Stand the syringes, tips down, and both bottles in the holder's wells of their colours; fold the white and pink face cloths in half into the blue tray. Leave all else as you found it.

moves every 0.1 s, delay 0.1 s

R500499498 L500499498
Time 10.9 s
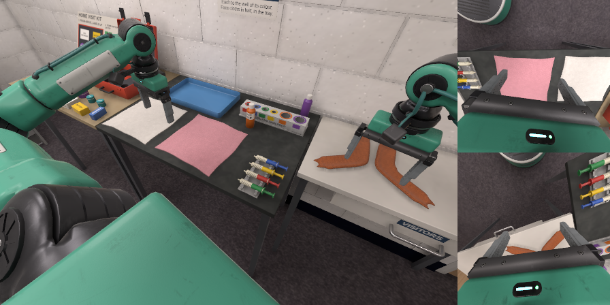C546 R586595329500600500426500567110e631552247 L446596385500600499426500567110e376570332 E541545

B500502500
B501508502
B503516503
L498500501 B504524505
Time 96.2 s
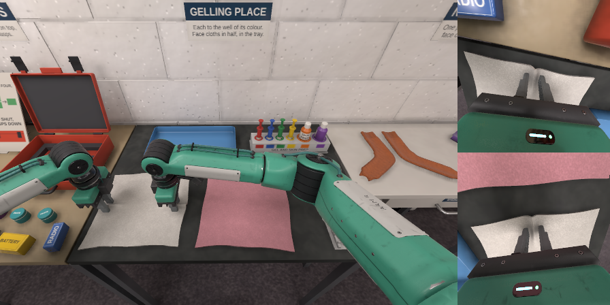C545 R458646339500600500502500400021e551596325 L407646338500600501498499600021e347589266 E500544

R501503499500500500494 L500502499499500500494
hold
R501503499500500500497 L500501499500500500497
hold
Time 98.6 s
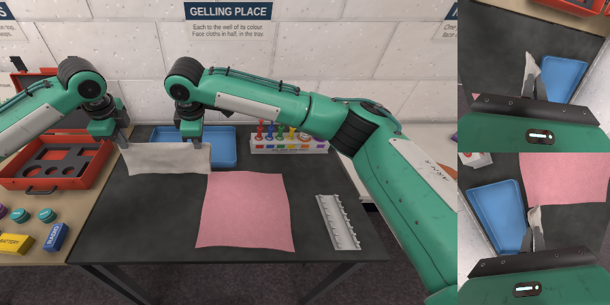C545 R480602364500598519500519402004e570566332 L429602364500598519500481598004e362579296 E500544

R521497547508500500500 L520497549509500501500
R512501550507500500500 L511501552507500501500
R505503553506500500500 L504504554506500500500
R501504555506500500500 L500505555507500500500
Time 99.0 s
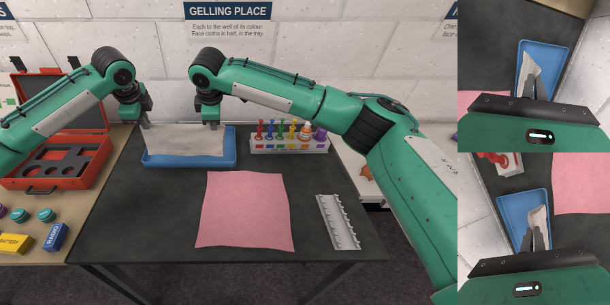C545 R489601385500595530499530405004e574565331 L438601385500596529501471596004e373579308 E500544

R500504556506500500500 L498505555507500500500
R500504554506500500500 L498505555506500501500
R501504552506500500500 L499505552506500501500
R501504548506500500500 L499505548506500501500
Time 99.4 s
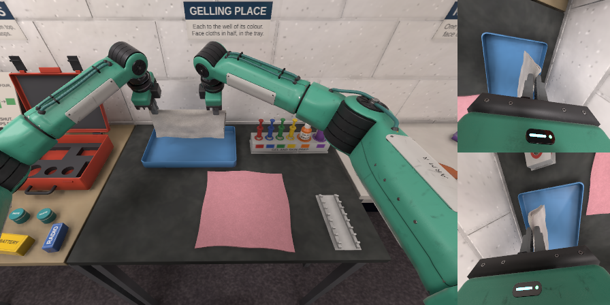C545 R490603409501593536499536407004e564564332 L439603409501593536501464593004e385578316 E500544

R500502536505500500500 L498504536505500501500
R500500523504500501500 L498502523
R501499510 L498500510502500500500
hold
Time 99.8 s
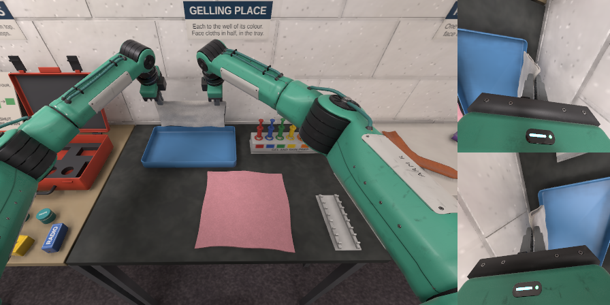C545 R490605425500591541499541409004e552563331 L439605425500591541501459591004e395576322 E500544

L499500499
L500500499
hold
R501502498 L500502498
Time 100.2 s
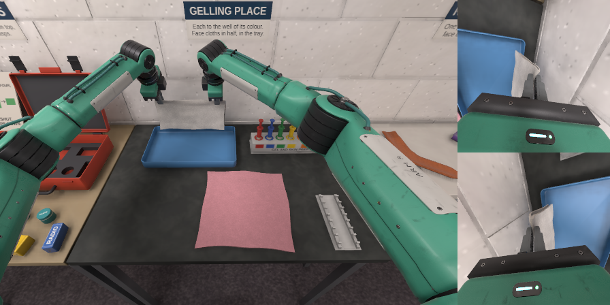C545 R490605426500591542499542409004e551563331 L439605426501591542501458591004e395577322 E500544

R500507496 L500507497
R500515493 L499515494
R500524489 L499524489
R500529483 L499529483
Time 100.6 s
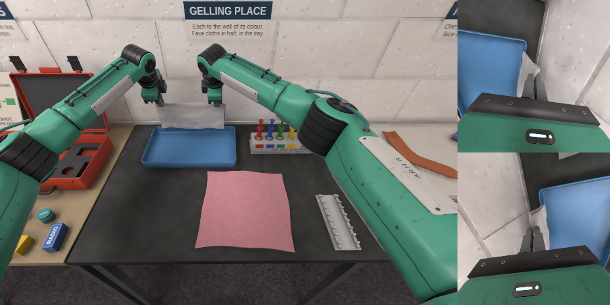C545 R490608425500591542499542409004e552565331 L438609425501591542501458591004e394579321 E500544

R501529478e516517500 L500529478
R501528473 L501527474
R501526471 L501526471
R501525471 L501526471
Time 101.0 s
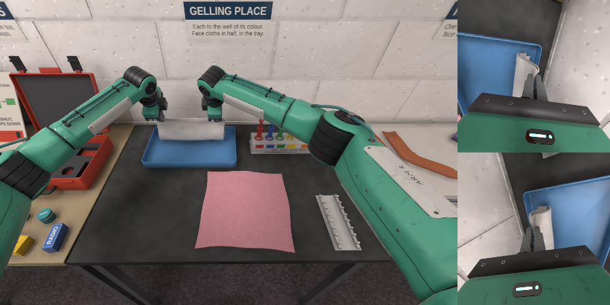C545 R489621417500590543499543410004e560573331 L438621417500591542501458591004e388587316 E500544

R501524471 L501524472
R502522471 L501522472
R502521471 L502521471
R501520473 L502520472
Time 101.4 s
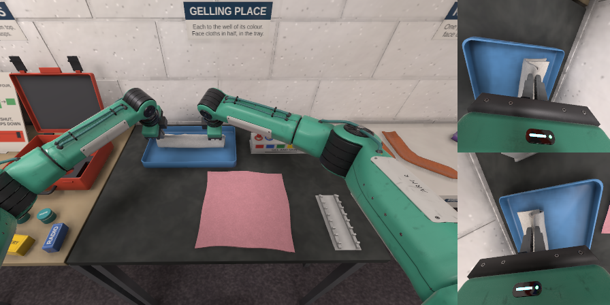C545 R489632405500591543499543409004e568580330 L438632405500591542500458591004e380593308 E500544

R501520473 L501520474
R501516478e507508497 L501516478
R501511484 L501511484
R501505491500500500516 L501506490500500500516
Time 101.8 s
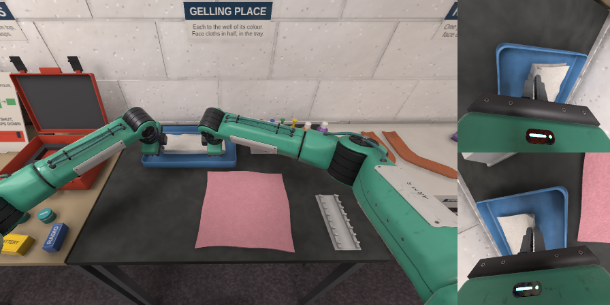C545 R489641394500591543499543409004e573586328 L438641394500591542500458591004e375598302 E500544

R501503495
hold
R501499499
hold
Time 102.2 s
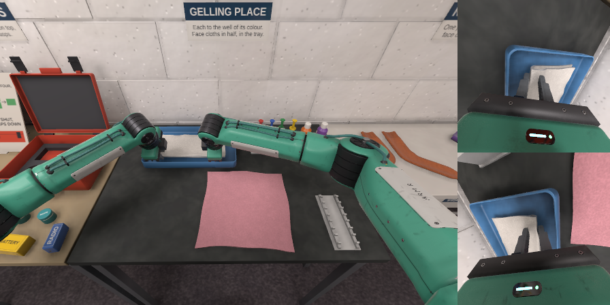C545 R489643392500591542499542409020e574587328 L438643392500591542500458591020e374599301 E500544

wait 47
R501495497 L501495497
R501489495 L501489495
R501479494 L501479494
R501470492500500500503 L502471493500500500503
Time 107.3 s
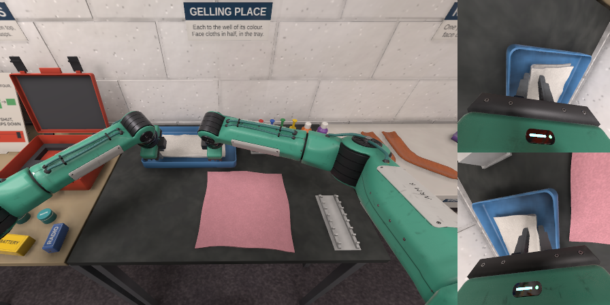C545 R489640391500591542499542409020e574586328 L438640391500591542500458591020e374598300 E500544

R505466490499500500500 L505467491
R511469486497500500506 L510468487498500500506
R522479477495501500500 L520477480495500500500
R531489468492501500503 L530488472492501500509
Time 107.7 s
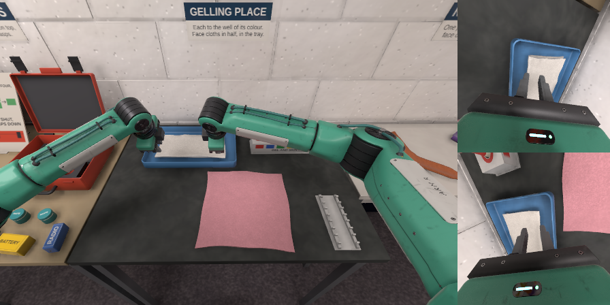C545 R492627386500592540499540408026e578581329 L440627387500591540500460591026e373594301 E500544

R538498462490501500500e539500491 L537497465491501501500
R541501459490501500504 L540500461490501501504
R542503457490501500500 L542502460489501500500
R542503457489501500504 L542503460489501500504e522505515
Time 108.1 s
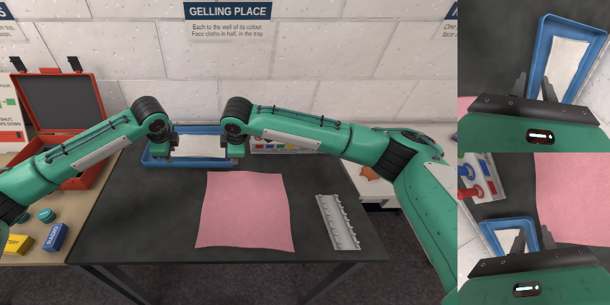C545 R508625370500596528498528404033e594580325 L455626371500596528502472596033e378594306 E500544

R542503458489501500500 L541503460489501500500
R541503458489501500500 L541502460489501500503e524501516
R541503457489502500500 L541502460489501499500e520488518
R540504459489502500500 L539503461490501500500e519479520
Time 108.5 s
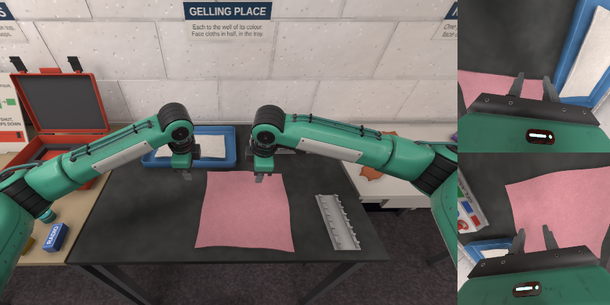C545 R525627352500599513496513401037e611582316 L473627354500599512504488599040e388596313 E500544

R534509465490501500500 L532508467491501500500e519490515
R525513473493500500503 L524513475493501500500e517505507
R515515483495500500500 L514515485e511510502
R506513492 L506513493498500499500
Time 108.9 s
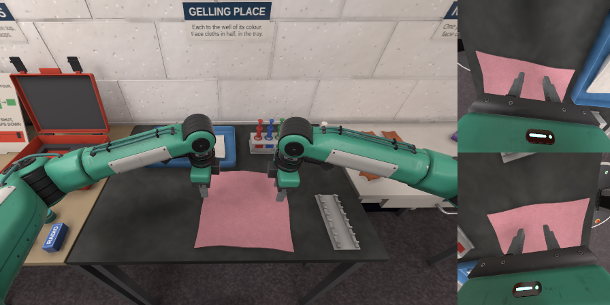C545 R538631339499600502495501400040e625584307 L485632342499600501505499600040e395592319 E500544

R501508497 L501507498
L499502499
hold
hold
hold
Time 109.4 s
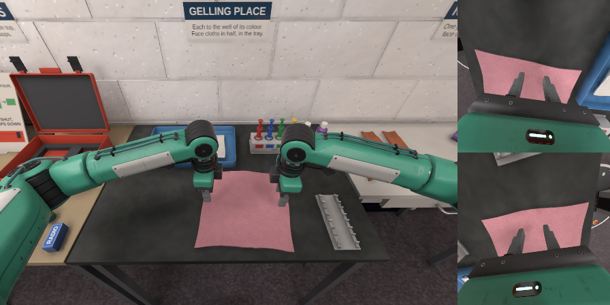C545 R539634338499600500495500400040e626585305 L485634341500600500505500600040e396594318 E500544

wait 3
R498499499 L499499500
L498499500
hold
hold
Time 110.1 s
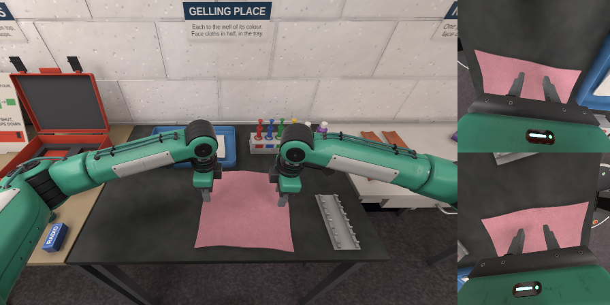C545 R539634338499600500495500400040e626585305 L485634341500600500505500600040e396594318 E500544

hold
R500503499 L501503498
R500507499 L501507496500499500500
R500513499500498500500 L502513495500498500500
R499517499500497500500 L503517494501498500500
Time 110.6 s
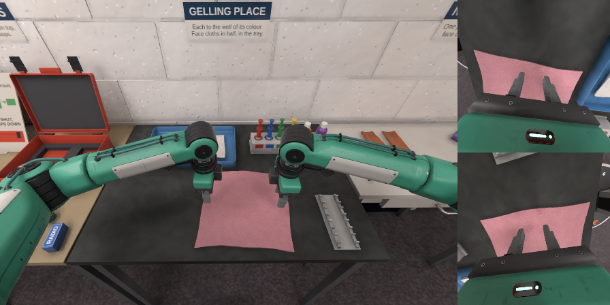C545 R539636338500600500495500400040e626586305 L485636340500600500505500600040e396595318 E500544

R499518498 L503518494501498500500
R499516498500498500500 L502516495500498500500
R500512499 L501512496
R500508499 L501509498
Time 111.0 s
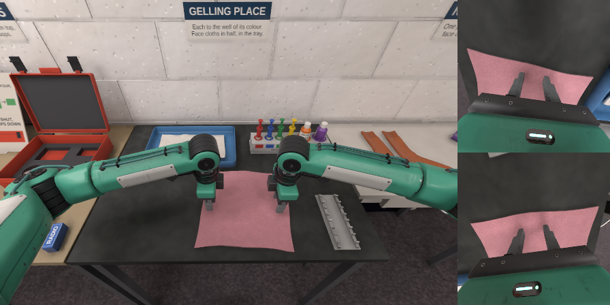C545 R539644338500600500499500400040e626589304 L487643338500600500501500600040e397599316 E500544

R500505499 L500506499
R499503499 L500503499
R499502499 L500503499
hold
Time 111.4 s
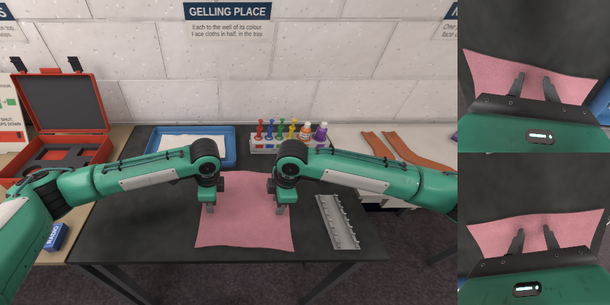C545 R539646338500600500499500400040e626591304 L487646338500600500501500600040e397601316 E500544

R499502499500500500493 L500503499500500500493
hold
R500502499500500500493 L500503499500500500493
hold
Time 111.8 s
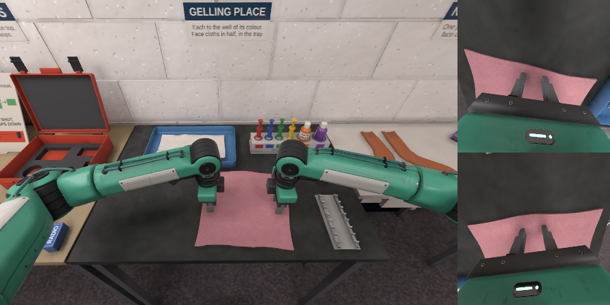C545 R539646338500600500499500400028e626591304 L487646339500600500501500600029e397601316 E500544

R500502499500500500493 L499503499499500500493
hold
R500502499500500500493 L499503499500500500493
hold
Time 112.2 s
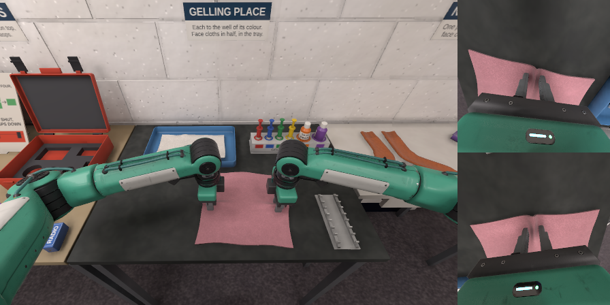C545 R539646338500600500499500400016e626591304 L487646339500600500501500600017e397601316 E500544

R500502499500500500494 L499503499500500500493
hold
R500502499500500500497 L499503499499500500496
hold
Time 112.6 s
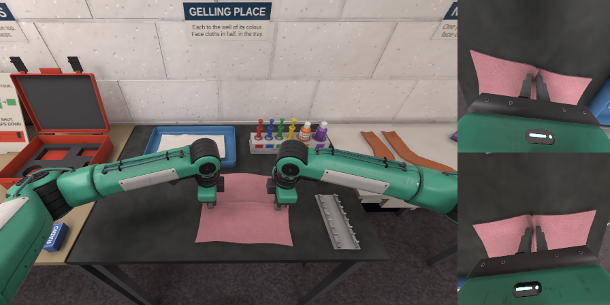C545 R539646338499600500499500400007e626591304 L487646339500600500501500600006e397600316 E500544

R500502499500500499497 L499503498500500500497
hold
hold
hold
R500495499 L500496498
